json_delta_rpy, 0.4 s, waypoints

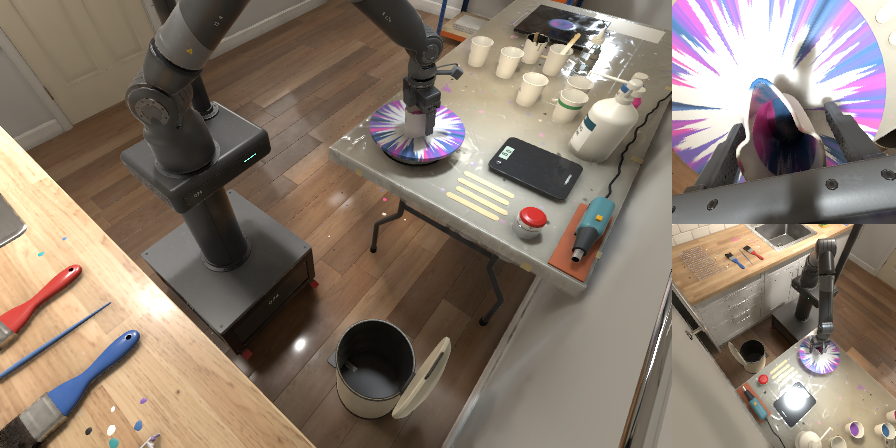R 471 494 844, 7 15 -99, 90 -44 0, 84. Camera 827 -291 1457, -40 46 -80, 77 64 -1

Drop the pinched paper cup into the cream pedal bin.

{"arm": {"position": {"x": -0.1, "y": 0.1, "z": -0.3}, "grip": 0.48}}
